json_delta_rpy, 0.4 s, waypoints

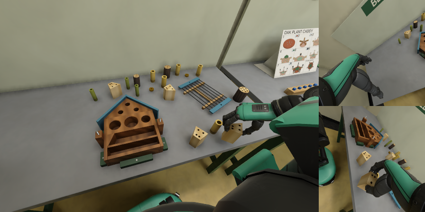R 196 -421 109, 1 -1 -100, 79 61 0, 39, tips 15 21 124, 24 75 125, 7 76 125, -10 42 57, -22 41 51. L 410 330 397, 0 0 -100, -99 16 0, 96, tips 15 12 123, 21 -106 124, 4 -106 125, -13 -107 122, -28 -104 102. Base. Head -28 43. Camera 114 -39 504, 58 -34 -74, -46 -88 4

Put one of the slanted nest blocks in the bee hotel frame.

{"right": {"position": {"x": 2.9, "y": 3.0, "z": 59.2}, "rotation": {"roll": 0.1, "pitch": 0.4, "yaw": 1.4}, "grip": 0.26, "thumb": {"thumb_x": 1.1, "thumb_y": 16.9, "thumb_z": -4.0}, "index": {"index_x": -1.5, "index_y": -8.1, "index_z": -1.2}, "middle": {"middle_x": -0.4, "middle_y": -8.8, "middle_z": -2.1}, "ring": {"ring_x": -0.5, "ring_y": 0.5, "ring_z": -0.5}, "little": {"little_x": 0.2, "little_y": 0.4, "little_z": -0.5}}, "left": {"position": {"x": -0.2, "y": 0.5, "z": -0.1}}}
